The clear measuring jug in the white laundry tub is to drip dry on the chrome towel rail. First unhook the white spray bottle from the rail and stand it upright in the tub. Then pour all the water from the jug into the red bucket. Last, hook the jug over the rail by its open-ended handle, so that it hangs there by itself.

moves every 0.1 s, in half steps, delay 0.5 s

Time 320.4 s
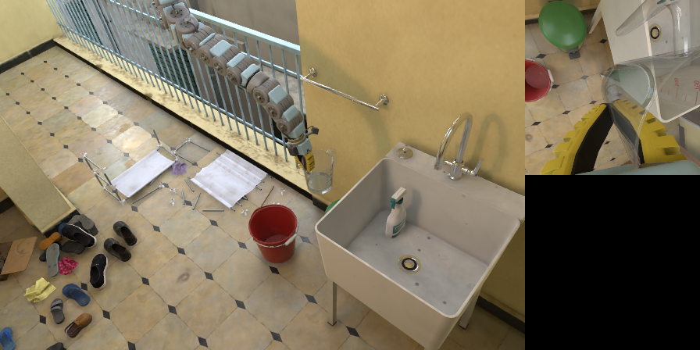C545 R495793542524595478569468435002e442702588

hold
hold
hold
hold
R500498500
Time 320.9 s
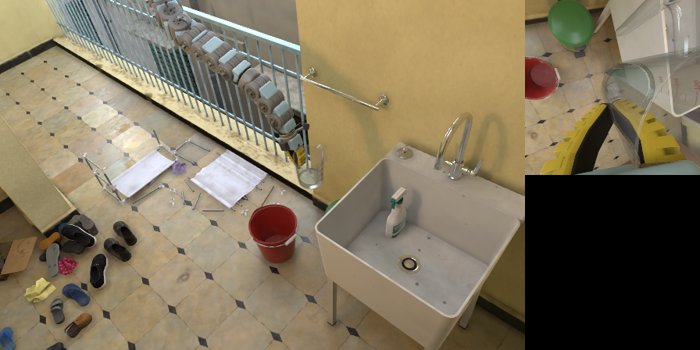C545 R490793547524595478569468435002e437702593

R500502500
R500508498e498508498
R502516500e500516498
R502520498e502518498
R502526498e502524498
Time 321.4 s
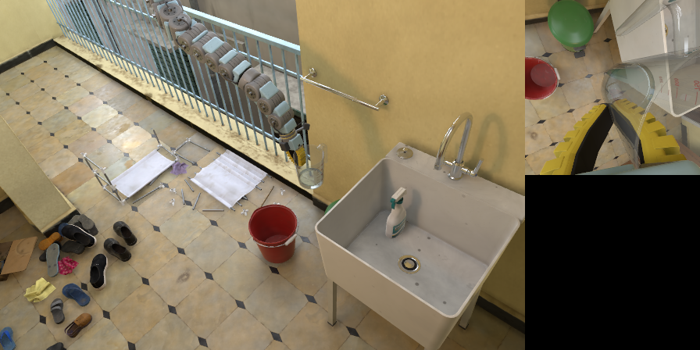C545 R490793547524595478569468435002e437702593

R500534498e500534500
R502538500e500544504
R504532498e500536502
R502528498e500526496
R500528498e498528496
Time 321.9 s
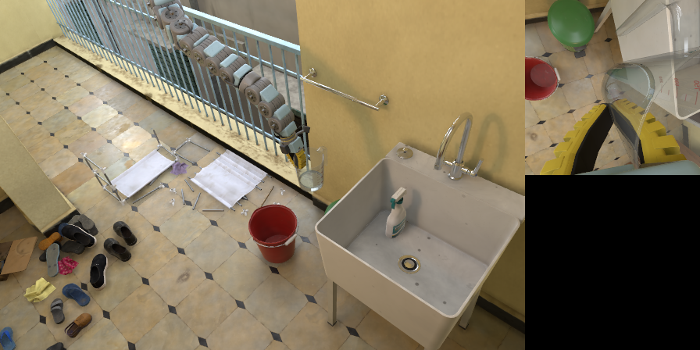C545 R490799547523595479569468435002e437708593

R502530500e500526496
R502532500e502528496
R502530498e500530498
R502528498e500528496
R502532498e500532498
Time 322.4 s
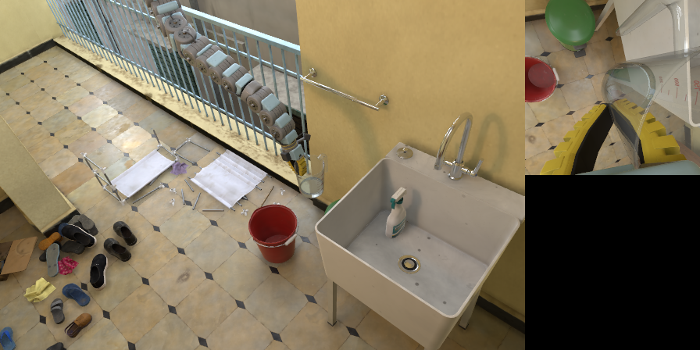C545 R489808547523595478569468435002e437719594

R500530498e498528496
R500530500e498528496
R502532498e500530498
R502534498e500532498
R500534498e500532498
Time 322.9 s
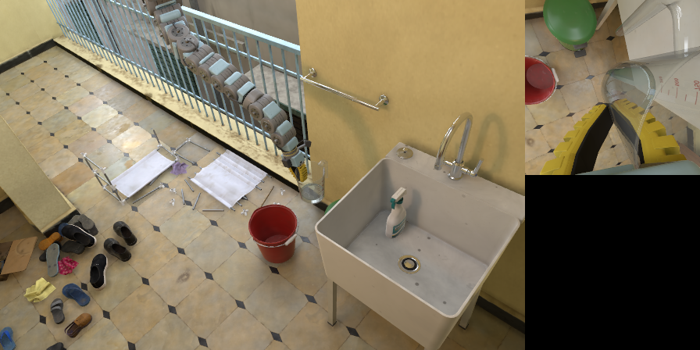C545 R490818547523595478569468435002e437728594

R500530498e500530498
R502524500e500522496
R502524500e500522496
R502528498e500526498
R502530500e500526496
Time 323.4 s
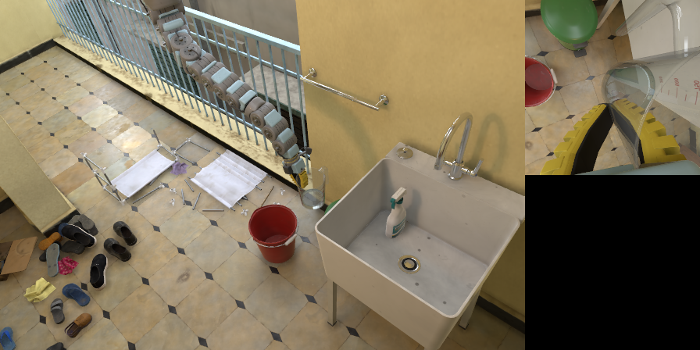C545 R489827547523595478569468435002e437738594

R500532500e498532496
R500530498e498530496
R502532498e500532498
R502532496e502530498
R500530498e500530496
